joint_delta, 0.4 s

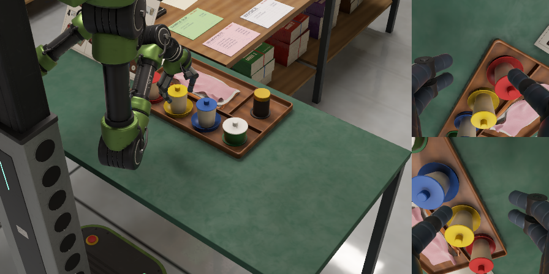R joints -24 -15 135 -27 -89 -142, 379 -141 966, 0 0 -100, -94 35 0, 62, tips 0 -40 146, 12 39 147, -12 39 147. L joints -28 -14 133 -29 -91 -138, 379 122 965, 0 0 -100, 93 38 0, 61, tips 0 40 146, 12 -38 147, -12 -38 147. Torso joints 685. Base. Camera -768 -1142 2168, 58 45 -67, 61 -79 -1

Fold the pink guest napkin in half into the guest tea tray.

R462382577482518548516t500490500i500510500m500510500 L497371588501536518517t500510500i500490500m500489500 B500500500
